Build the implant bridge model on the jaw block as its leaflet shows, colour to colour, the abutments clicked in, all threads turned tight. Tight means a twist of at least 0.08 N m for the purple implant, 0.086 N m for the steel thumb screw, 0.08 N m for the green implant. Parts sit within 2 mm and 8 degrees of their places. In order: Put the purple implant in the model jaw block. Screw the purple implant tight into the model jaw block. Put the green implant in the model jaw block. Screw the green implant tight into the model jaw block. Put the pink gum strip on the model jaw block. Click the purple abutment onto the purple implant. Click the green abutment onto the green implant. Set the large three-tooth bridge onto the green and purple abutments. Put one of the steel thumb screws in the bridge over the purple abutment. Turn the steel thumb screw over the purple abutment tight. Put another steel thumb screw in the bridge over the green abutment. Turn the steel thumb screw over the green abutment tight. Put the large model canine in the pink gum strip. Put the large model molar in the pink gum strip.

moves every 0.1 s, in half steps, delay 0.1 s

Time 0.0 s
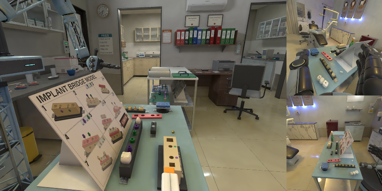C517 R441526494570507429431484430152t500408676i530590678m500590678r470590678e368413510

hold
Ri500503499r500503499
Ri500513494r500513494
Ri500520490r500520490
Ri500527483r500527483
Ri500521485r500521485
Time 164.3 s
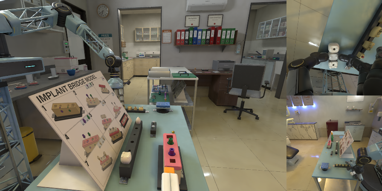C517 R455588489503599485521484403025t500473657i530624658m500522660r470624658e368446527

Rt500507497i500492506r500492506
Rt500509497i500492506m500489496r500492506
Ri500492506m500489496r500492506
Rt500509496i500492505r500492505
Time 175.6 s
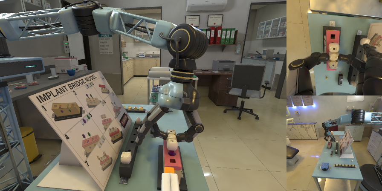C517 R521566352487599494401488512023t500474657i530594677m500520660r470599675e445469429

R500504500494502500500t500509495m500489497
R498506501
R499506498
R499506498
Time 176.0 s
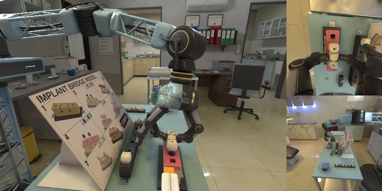C517 R521567352487599492402488513023t500474657i530594677m500521660r470599675e445470431

R499506498
R500508500
R500500500
hold
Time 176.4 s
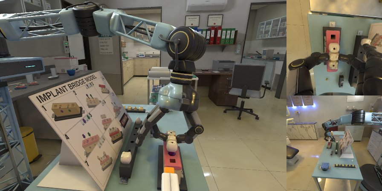C517 R521568352487599492402489513023t500475657i530594677m500521660r470599675e445470430

hold
hold
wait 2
R499496498
R499492498
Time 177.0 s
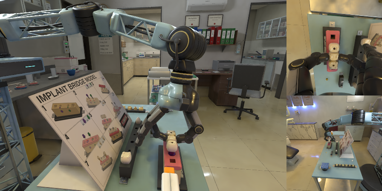C517 R521567352487599492402488513023t500475657i530594677m500521660r470599675e445470430

R500492500
hold
hold
hold
hold
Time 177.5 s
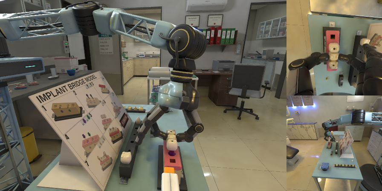C517 R521566352487599492402488513023t500475657i530594677m500521661r470599675e445469431

R500502500500498503500
R500506500498498504500m500488495
R500508500
R500508500
R498508501
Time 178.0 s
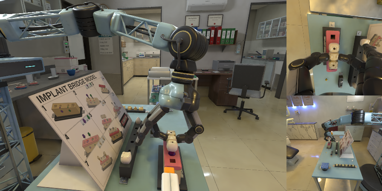C517 R521567352486599491402487512023t500475657i530594677m500521660r470599675e445470430

R498510501
R500500500
hold
hold
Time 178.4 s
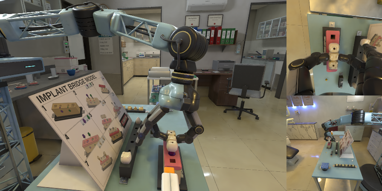C517 R521567352486599491402487512023t500474657i530594677m500521660r470599675e445470430

hold
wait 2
R498496501
R498492501
R498492501
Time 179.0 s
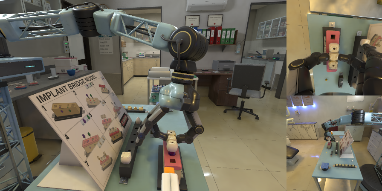C517 R521567352486599491402487512023t500474657i530594677m500521660r470599675e445470430

hold
hold
hold
R502500499502500499500
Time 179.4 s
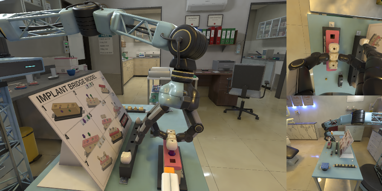C517 R521567352486599491402487512023t500474657i530594677m500521660r470599675e445470430

R502500499503500495500
R499500498503500492500
R498500501501502492500
R500500500500502494500
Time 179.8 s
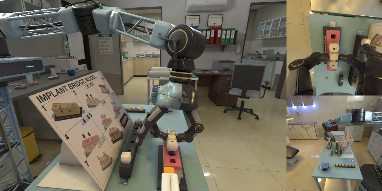C517 R521567352490599493401490512023t500474657i530594677m500521660r470599675e444468431

hold
hold
hold
hold
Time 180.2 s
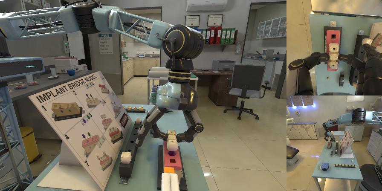C517 R521567352491599493401492513023t500474657i530594677m500521660r470599675e444467431

R498500501
R498500504
hold
hold
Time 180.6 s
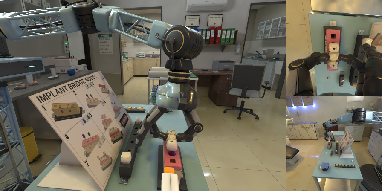C517 R521567352491599493401492513023t500474657i530594677m500521660r470599675e444467432

R499504498
R500506500
R500508500
R500508500
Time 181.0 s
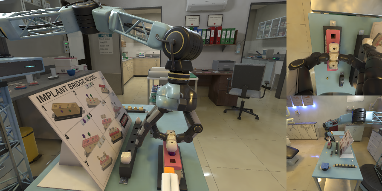C517 R521568352491599493401492513023t500474657i530594677m500521660r470599675e444467432

R500508500
R500506500
R500508500
R500508500
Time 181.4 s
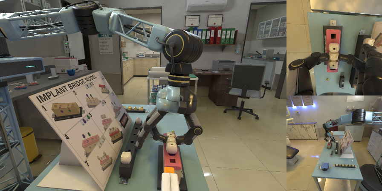C517 R521570352491599493401492513023t500474657i530594677m500521660r470599675e444468432

R500508500
R500506500
hold
hold
Rt500504498m500494498
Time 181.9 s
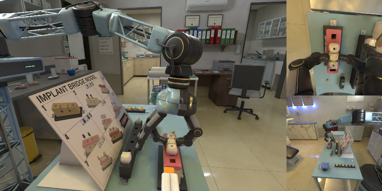C517 R521571352491599493401492513023t500474657i530594677m500521660r470599675e444469431

Rt500500501m500499500
Rt500499500m500500501
Rt500499500m500501500
Rt500499500
Rt500498500m500501500
Rt500494500i500502499m500505499r500502499
Rt500492501i500516491m500509499r500513492
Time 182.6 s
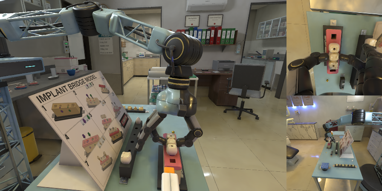C517 R521571352491599493401492513027t500473657i530594677m500523660r470599675e444469431

Rt500495501i500522487m500507500r500514491
Rt500499500i500522486m500503500r500514491
R500496500t500501500i500514490r500513490
R500478500i500508493r500511491
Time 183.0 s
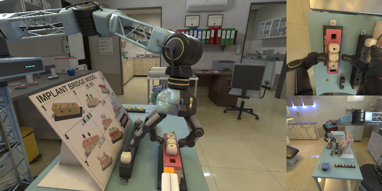C517 R521571352491599493401492513040t500467658i530615665m500530660r470613666e444469431

R498462501500498500500i500505496
R497462508500490500500e494480518
R494474518500480497500
R495484528500462494500r500501499
